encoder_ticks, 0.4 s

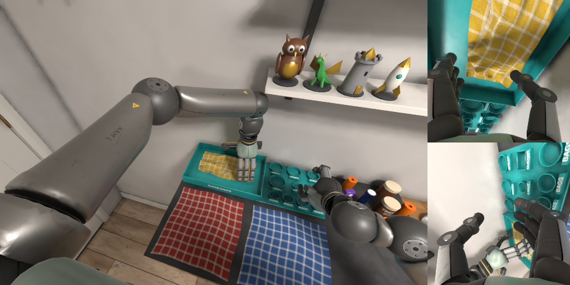R joints 19 43 -29 133 -45 -71 -79, 559 -171 151, 82 8 -57, -58 12 -81, 49, tips 0 -34 145, 23 33 147, 0 33 147, -23 33 147. L joints 93 7 -111 63 -70 7 -16, 647 58 56, 10 1 -100, 95 28 10, 85, tips 0 28 145, 23 -74 147, 0 -74 147, -23 -69 147. Torso joints 790. Base. Camera 134 24 651, 69 22 -69, 31 -95 0
2259,2540,1714,3565,1533,1246,1149,49,0,-34,145,23,33,147,0,33,147,-23,33,147,3108,2132,782,2768,1257,2127,1869,85,0,28,145,23,-74,147,0,-74,147,-23,-69,147,790,0,0,2048

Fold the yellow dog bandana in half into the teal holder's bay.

2259,2540,1713,3564,1534,1246,1149,49,0,-34,145,23,33,147,0,33,147,-23,33,147,3119,2186,792,2879,1268,2073,1897,84,0,28,145,23,-74,147,0,-73,147,-23,-69,147,790,0,0,2048
